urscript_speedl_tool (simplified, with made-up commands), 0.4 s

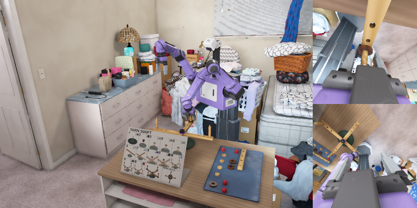R 18 432 1903, 0 100 0, -52 0 86, 94. L 240 847 1900, 20 89 40, -90 0 44, 55. Base. Camera 1770, -2 34 94, 100 6 0

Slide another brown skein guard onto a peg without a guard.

right: speedl(in_tool([0.000, 0.000, 0.000, 0.00, 0.00, 0.00]), a=5)
right: rq_move(0)
left: speedl(in_tool([-0.042, -0.016, -0.209, 0.07, -0.01, 0.14]), a=5)
left: rq_move(106)
set_base([0.000, 0.000, 0.000])
